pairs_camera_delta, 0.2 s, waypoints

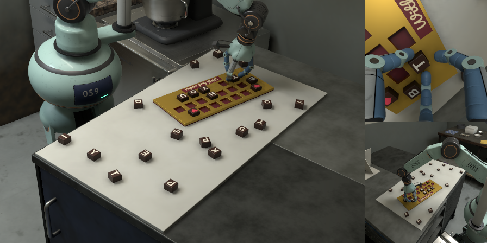R 171 -167 2021, -21 65 73, 42 -61 67, 38, tips 0 -29 146, 19 11 145, -25 15 146. Base. Camera 1962, 3 -83 -56

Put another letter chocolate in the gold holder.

position x=+0 y=-8 z=-6 grip=+1 thumb thumb_x=+0 thumb_y=+1 thumb_z=+0 index index_x=+3 index_y=+2 index_z=+1 middle middle_x=+1 middle_y=+0 middle_z=+0 | base forward=+0 left=+0 turn_left=+0.0
